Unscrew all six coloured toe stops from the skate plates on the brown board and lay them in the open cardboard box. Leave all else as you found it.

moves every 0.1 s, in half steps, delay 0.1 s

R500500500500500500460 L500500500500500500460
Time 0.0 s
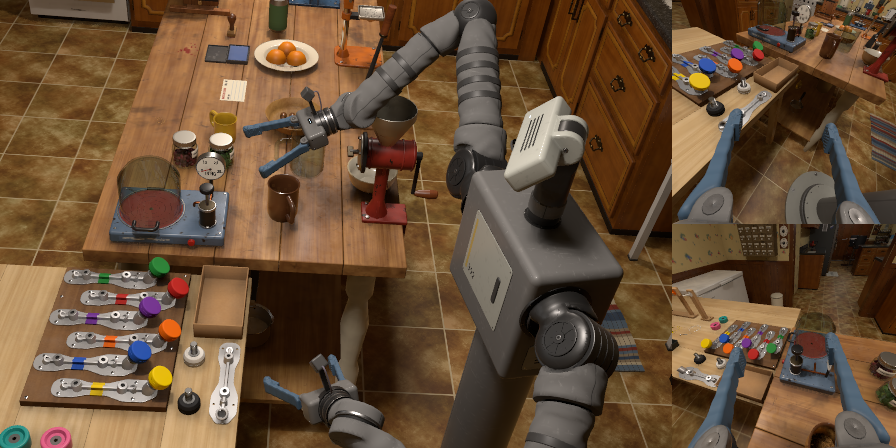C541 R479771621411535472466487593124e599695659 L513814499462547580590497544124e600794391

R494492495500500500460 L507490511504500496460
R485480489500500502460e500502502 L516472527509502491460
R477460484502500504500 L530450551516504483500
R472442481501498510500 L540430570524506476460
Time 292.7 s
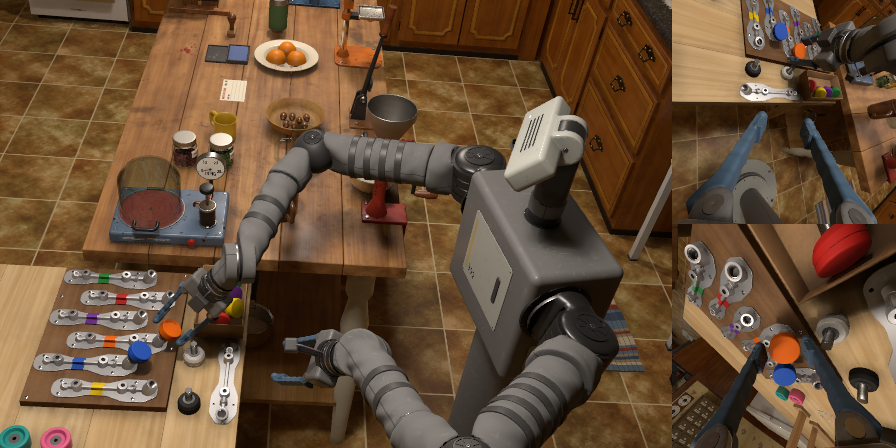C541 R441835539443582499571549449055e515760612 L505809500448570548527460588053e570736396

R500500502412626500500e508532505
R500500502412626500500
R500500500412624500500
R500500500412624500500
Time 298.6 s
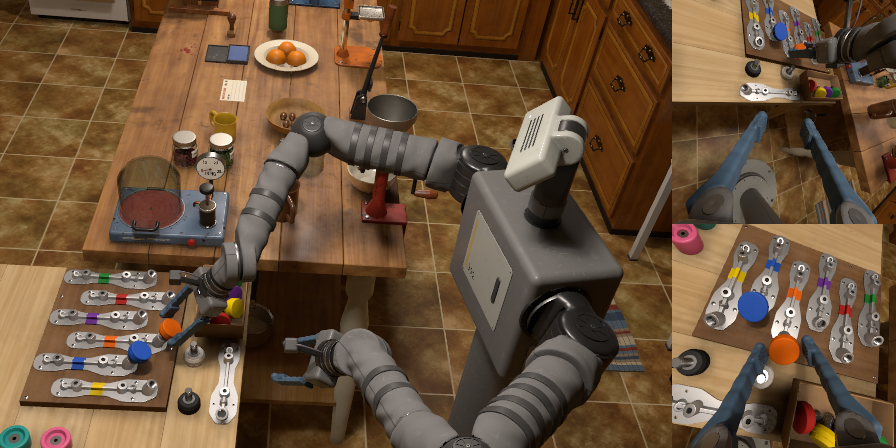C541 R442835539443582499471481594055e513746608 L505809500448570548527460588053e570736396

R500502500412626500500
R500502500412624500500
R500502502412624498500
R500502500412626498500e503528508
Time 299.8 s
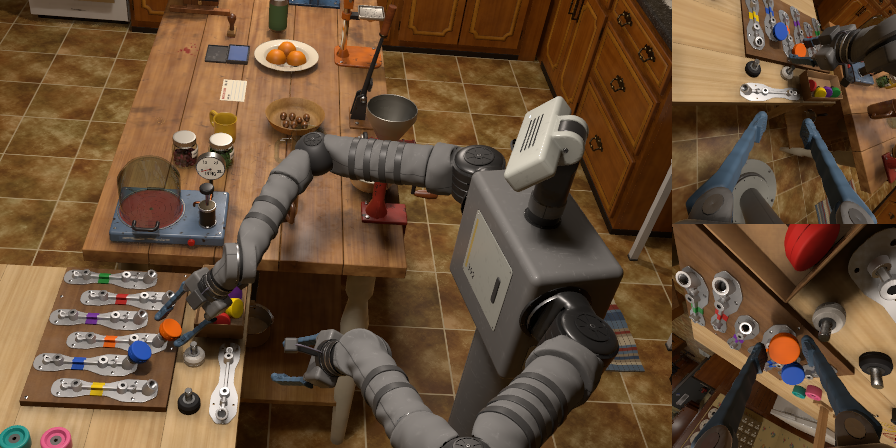C541 R441835539442582499560541431055e515762613 L505809500448570548527460588053e570736396

R500500500412626500500e506528501
R500502500412626500500e508532501
R500500500412626500500e508532501
R500500500412624498500
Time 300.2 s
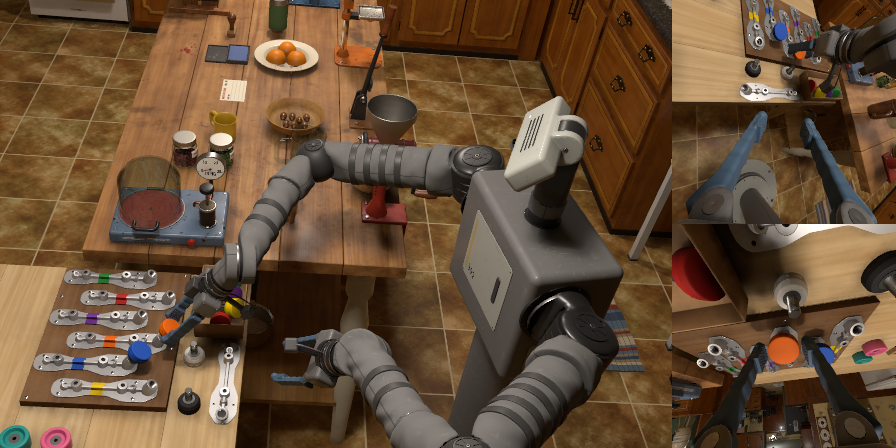C541 R441835539442582499493495400055e516767613 L505809500448570548527460588053e570736396

R500500500412624498500
R500500500418618499500
R500500500442586499500
R500500500468546501500
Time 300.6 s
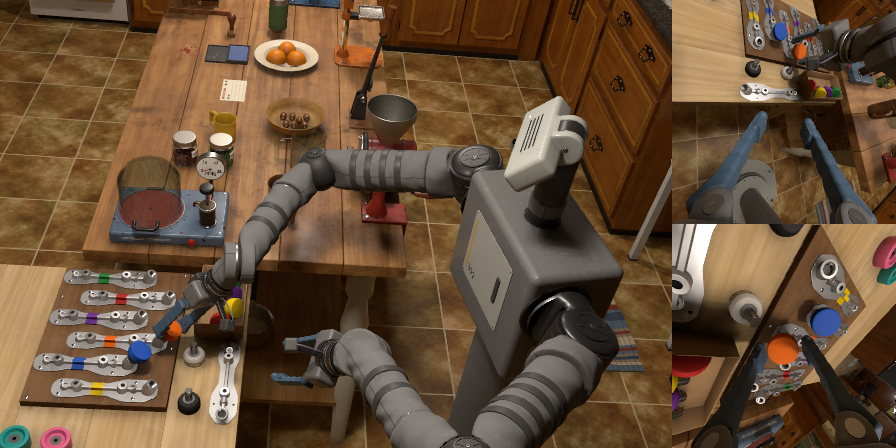C541 R441835539443582500433453442055e518773613 L505809500448570548527460588053e570736396

hold
hold
hold
hold
R500500500502498500482
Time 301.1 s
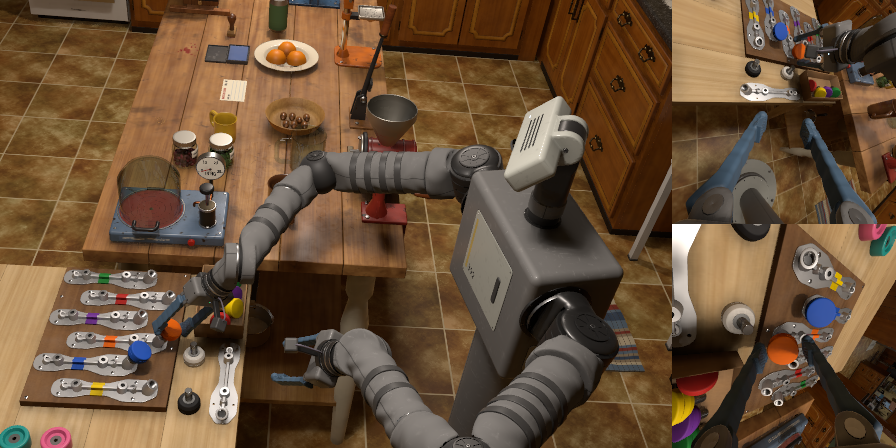C541 R441835539442582500427448455055e518775613 L505809500448570548527460588053e570736396

R500500500504494498500
R500500500510486499500
R500500500520472500500
R498498500540442502500e494478501
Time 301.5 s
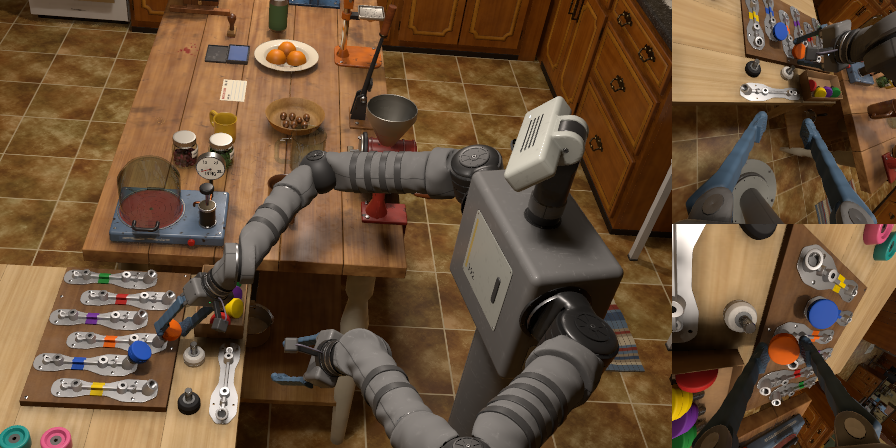C541 R442835540443582500429451450046e518775613 L505809500448570548527460588053e570736396

R498498500562410501500e492468501
R498498500578388503500e490464501
R498498500584380501500e492464501
R498498500586376502500e492466499
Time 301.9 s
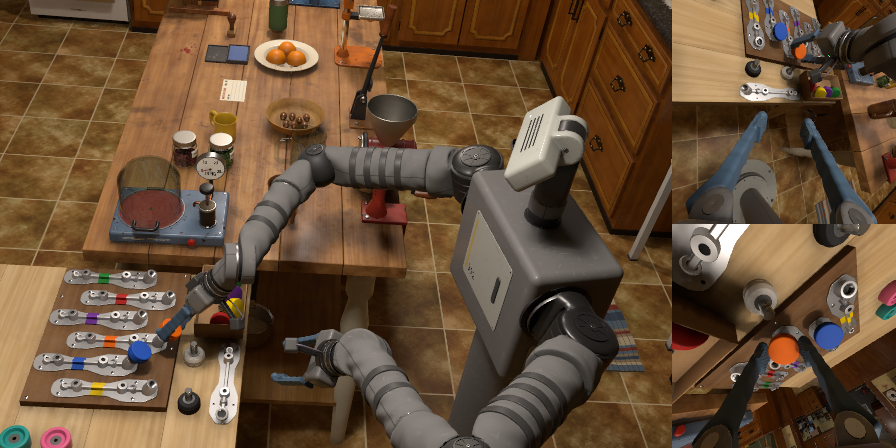C541 R442835540443582500466476409046e517771613 L505809500448570548527460588053e570736396

R498498500586376502500e492466499
R498498500586376502500e494466499
R500498500584376501500e494466499
R500498500584376501500e494466499
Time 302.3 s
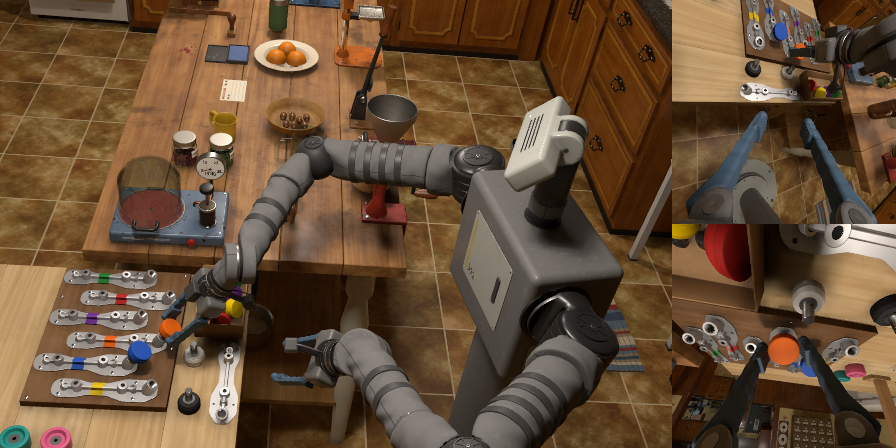C541 R442835539442582500536525410046e516765613 L505809500448570548527460588053e570736396

R500498500586376502500
R500496500586376502500
R500496500586376502500
R500496500586378502500
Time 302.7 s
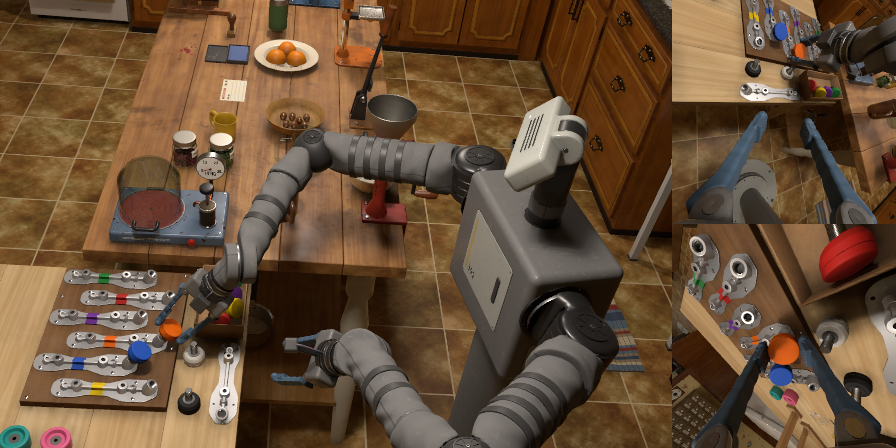C541 R442835539442582499580556477046e515760612 L505809500448570548527460588053e570736396

R500496500586378500500
R500494500586378502500e495462492
R500494500586376502500
R500494500586376502500
